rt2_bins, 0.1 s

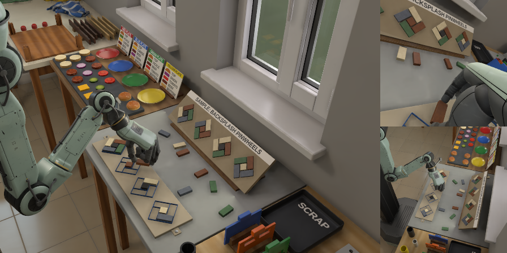R 448 28 57, -5 2 -100, 75 -66 -5, 26, tips 19 25 149, 20 87 150, 8 53 80, -13 50 71. Base. Camera 51 -879 930, 44 67 -60, 84 -53 1

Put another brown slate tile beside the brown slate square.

0 118 132 126 128 129 124 230 128 128 128 128 128 128 128 128 128 128 128 128 128 128 128
